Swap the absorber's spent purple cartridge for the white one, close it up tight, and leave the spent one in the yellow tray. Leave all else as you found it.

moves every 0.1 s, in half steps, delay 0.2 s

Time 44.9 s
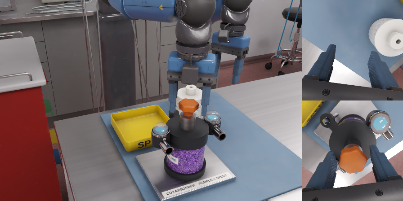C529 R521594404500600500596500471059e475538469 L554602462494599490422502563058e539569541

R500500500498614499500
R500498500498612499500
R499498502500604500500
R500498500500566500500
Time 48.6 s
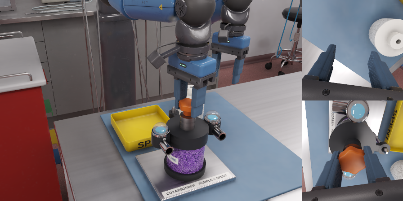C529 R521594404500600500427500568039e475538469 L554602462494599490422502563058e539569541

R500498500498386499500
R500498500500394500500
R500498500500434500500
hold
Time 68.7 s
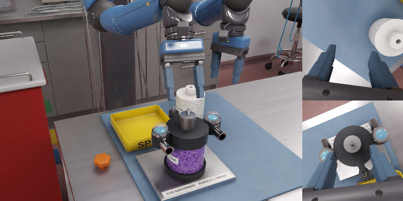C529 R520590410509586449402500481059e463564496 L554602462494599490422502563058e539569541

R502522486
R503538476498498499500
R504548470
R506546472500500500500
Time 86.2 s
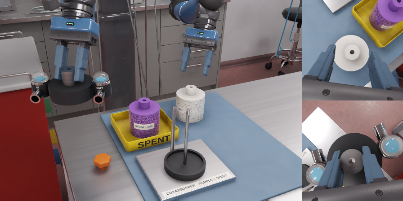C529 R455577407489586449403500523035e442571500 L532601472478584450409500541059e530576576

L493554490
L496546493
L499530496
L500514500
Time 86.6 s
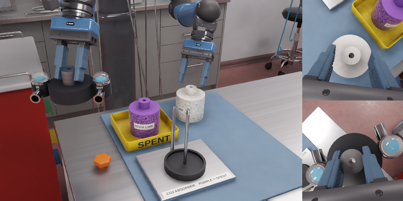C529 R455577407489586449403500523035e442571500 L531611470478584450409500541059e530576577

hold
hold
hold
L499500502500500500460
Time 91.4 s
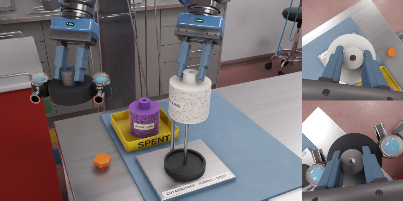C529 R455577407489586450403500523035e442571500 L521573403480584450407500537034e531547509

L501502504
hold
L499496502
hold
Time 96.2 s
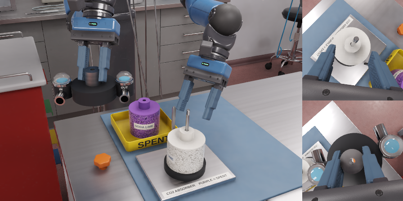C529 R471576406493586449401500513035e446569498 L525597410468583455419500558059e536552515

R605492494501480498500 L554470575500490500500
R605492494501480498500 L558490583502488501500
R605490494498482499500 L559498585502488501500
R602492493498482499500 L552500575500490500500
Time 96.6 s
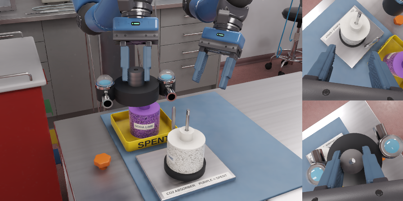C529 R495576404501586449400500498035e455565493 L536587425470583453416500554059e539560526

R599496494498482499500 L540500559500492500500
R576516494498486499500 L526500534
R544540498498490499500 L509502513502498501500
R519548499
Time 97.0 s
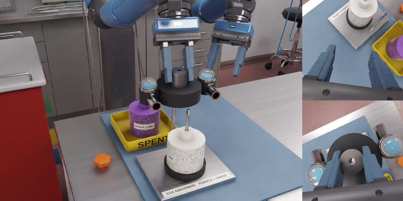C529 R517576402508586449401500484035e466559489 L547586440473583451412500548059e541567539

R502540499
R496522501
R497504503500500500500
hold
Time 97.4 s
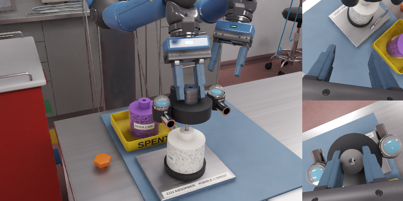C529 R522586402510586449402500481035e467559490 L547587440474584452412500548059e541568540

L501498502
hold
hold
R498496501
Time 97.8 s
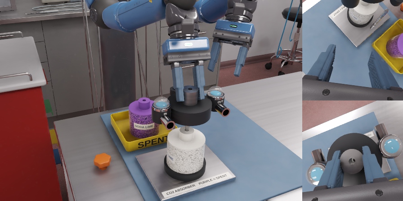C529 R522586402510586449402500481035e466559490 L547587440474583452412500548059e541568540

R496494501 L498498499
hold
hold
L499500502
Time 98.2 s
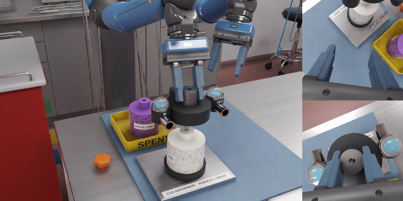C529 R521586402510586449402500481035e466560490 L547587440474584452412500548059e541568539

R501498504
R501502504
R501506504
R499508504
R499506502
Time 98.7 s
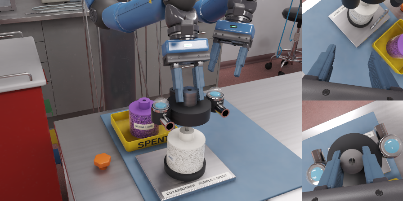C529 R521587402510585449402500481035e466560490 L547587440474584452412500548059e541568539

R499506502
R499506502 L499498502
R499506502
R499506502
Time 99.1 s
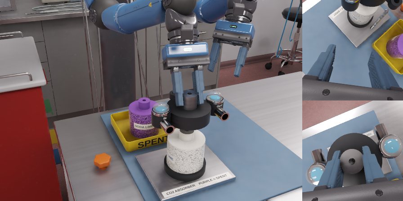C529 R521589402510586449402500481035e466560491 L547587440474584452412500548059e541568539

R497506503
R499506504
R499504502
R499504502
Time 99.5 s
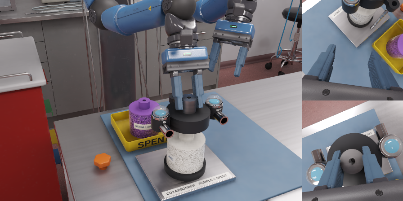C529 R521592402510586449402500481035e465561491 L547587440474584452412500548059e541568539

hold
hold
hold
R499500502
R500496500
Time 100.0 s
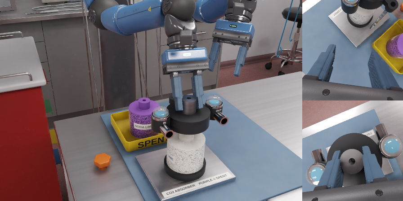C529 R521592402510585448402500481035e465561492 L547587440474583452412500548059e541568539

R500490500
hold
hold
R499496502
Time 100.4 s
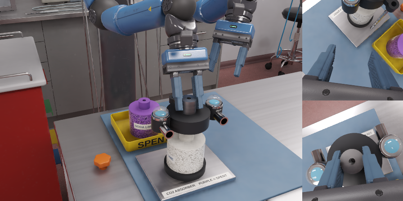C529 R521592402509586449402500481035e465561491 L547587440474584452412500548059e541568539

R499500502
R499502502
R499502502
R499500502
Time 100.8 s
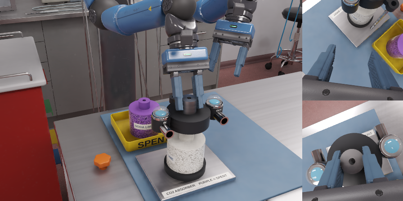C529 R521592402510586449402500481035e465561491 L547587440474583452412500548059e541568539

R499498502
hold
hold
hold
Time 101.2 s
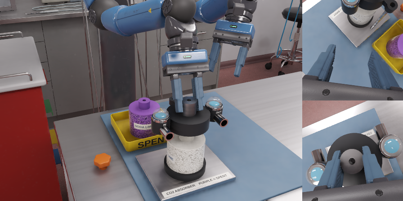C529 R521593402510586449402500481035e465561491 L547587440474584452412500548059e541568539

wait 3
R501506502
R501516504
R499522504
R499522502
R499520502502498501500
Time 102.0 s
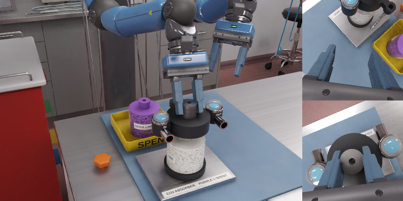C529 R522595402509586449402500481035e465561492 L547587440474584452412500548059e541568539

R499516502
R499514502
R499510504
R499504504
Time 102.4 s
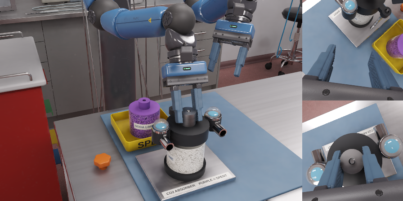C529 R522601402510586450402500480035e465561492 L547587440474584452412500548059e541568539

hold
hold
hold
R499500502500500500523
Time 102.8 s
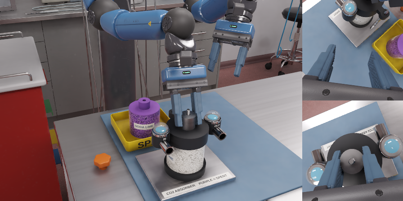C529 R521602402510586450402500480035e464562492 L547587440474584452412500548059e541568539

hold
hold
hold
hold
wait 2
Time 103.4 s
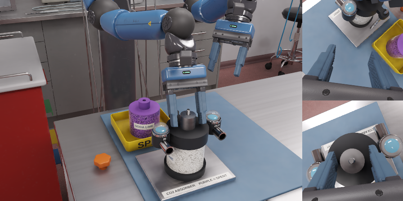C529 R522602402510586450402500480058e464562493 L547587440474583452412500548059e541568539

hold
R499494502
R497482510
R495468519
R489454530502502501500
R481448538504502501500
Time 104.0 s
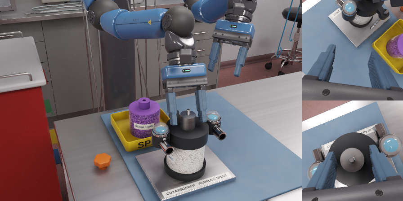C529 R521601403510586450402500480058e464562493 L547587440474583452412500548059e541568539

R458470540511506499500
R433498537519510499500
R416518533525512499500
R410530527529514500500
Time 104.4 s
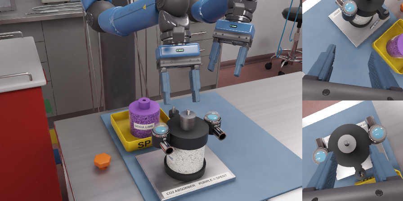C529 R516592411509588453401501483058e461565496 L547587440473583452412500548059e541568539

R410540516529514500500
R415548507527514501500
R420554496524514503500
R425554487524512503500
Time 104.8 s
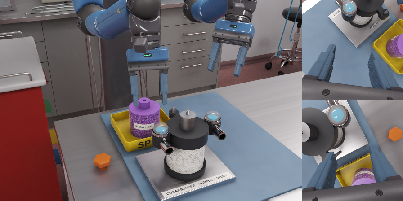C529 R497598417506595471400504493058e453568498 L547587440474583452412500548059e541568539

R427558480522512502500
R430560474520512503500
R441566475518510503500
R452566480516508502500
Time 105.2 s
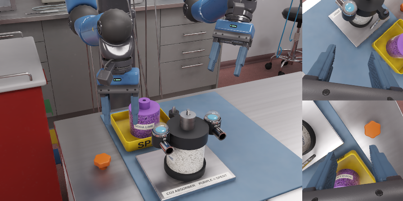C529 R480611414502599488400503504058e448567493 L547587440474583452412500548059e541568539

R470558489510506503500
R488544497
R498522499
R500504500
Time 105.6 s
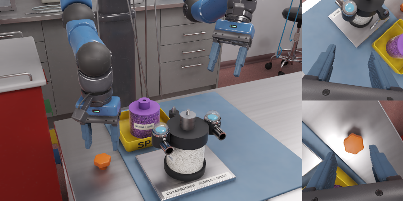C529 R469625410500600500401500510058e446564486 L547587440474584452412500548059e541568539

hold
hold
hold
hold
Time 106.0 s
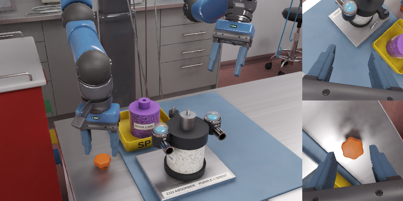C529 R469628410500600500401500510058e446564486 L547587440474583452412500548059e541568539

R500500500
hold
R500500500
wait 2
R500512500
R500526500
R500532500
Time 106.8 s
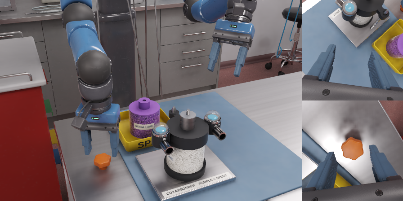C529 R469628410500600500401500510058e446564486 L547587440474583452412500548059e541568539

R500534500
R500530500
R500522500
R500510500
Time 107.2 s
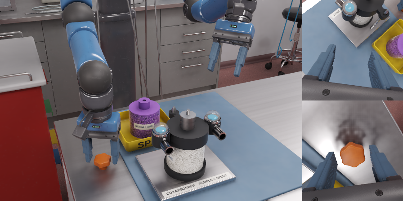C529 R469635409500600500401500510058e446563485 L547587440474583452412500548059e541568539

R500502500
hold
hold
R499500502500500500470
hold
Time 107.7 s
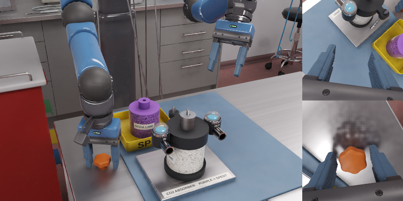C529 R469638409500600500401500510058e446562484 L547587440474583452412500548059e541568539

hold
R500498500
hold
hold
R500488500
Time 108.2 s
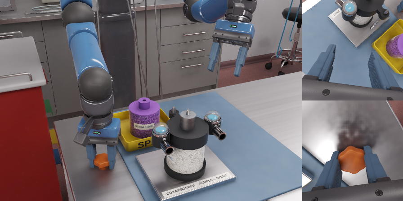C529 R469638410500600500401500510039e446563484 L547587440474583452412500548059e541568539

R500468500
R508446502500498500500
R521424506500494500500
R538416513500488500500
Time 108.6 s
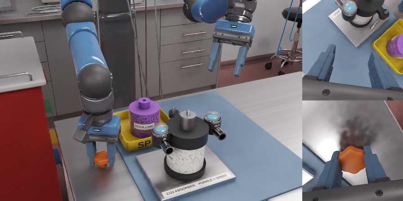C529 R469635409500600500401500510039e446563485 L547587440474583452412500548059e541568539

R554420515502484501500
R564426516502482501500
R568428515500482500500
R571432514501482498500
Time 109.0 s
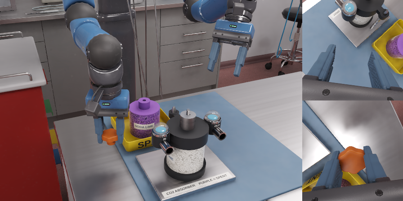C529 R477618412500600500400500502039e449563487 L547587440474583452412500548059e541568539

R573434506502480499500
R575438498502478501500
R578440489500476500500
R581446479500476500500
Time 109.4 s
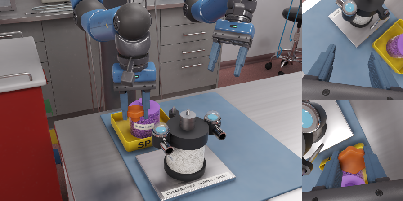C529 R492602414500600500401500488039e456560484 L547587440474583452412500548059e541568539

R581452469500476500500
R574462465501478498500
R565470466499482498500
R546488476498486499500
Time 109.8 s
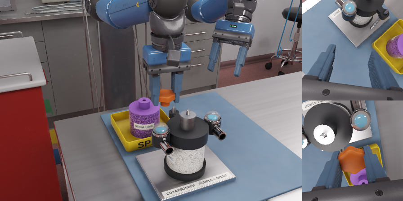C529 R510591410499600500405499469039e468548475 L547587440474583452412500548059e541568539

R524510488
R507516496501498498500
R500508500
hold
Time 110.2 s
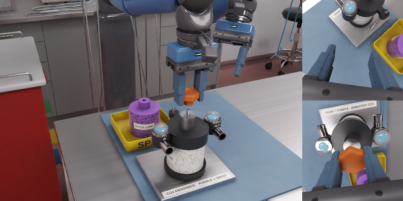C529 R521588404499600500409500460039e475537469 L547587440474583452412500548059e541568539

hold
hold
R500502500
R500506500
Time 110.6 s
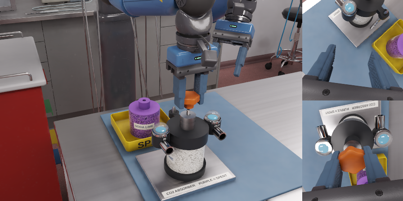C529 R521589404500600501409501459039e475537469 L547587440474583452412500548059e541568539

R499508502
R498508501
R498508499
R500510500
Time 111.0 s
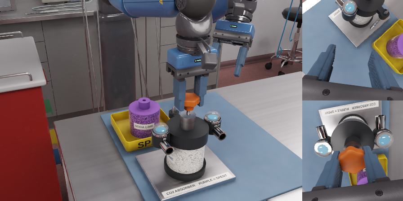C529 R521591404500600501409501459039e475537469 L547587440474583452412500548059e541568539

R500510500
R500508500
R500506500
hold
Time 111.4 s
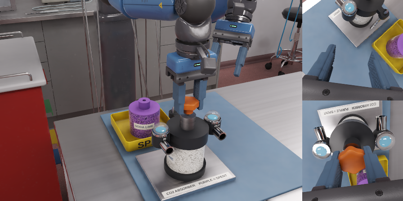C529 R521593404500600501409501459039e475538469 L547587440474583452412500548059e541568539

hold
hold
R500500500498546499500
R500500500498594499500
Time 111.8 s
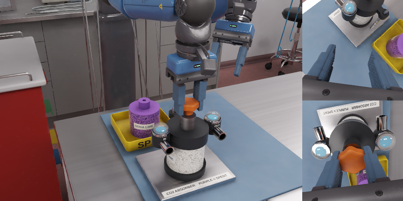C529 R521594404500600501409500459039e475538469 L547587440474583452412500548059e541568539

R500500500500608500500
R500500500500608500500
R500500500500610500500
R500500500500610500500
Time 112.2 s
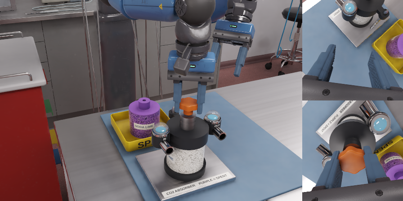C529 R521594404500600500403500524039e475538469 L547587440474583452412500548059e541568539

R500500500500610500500
R498500499500610500500
R498500499500610500500
R498500499500610500500
